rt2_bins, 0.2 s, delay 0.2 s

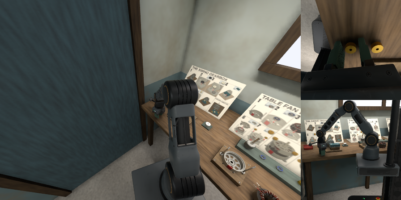R 491 -78 17, 0 -1 -100, 49 -87 1, 32. Base. Camera 19 141 650, 70 -22 -68, -30 -95 0

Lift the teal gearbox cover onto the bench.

0 128 128 141 128 128 128 167 128 128 128
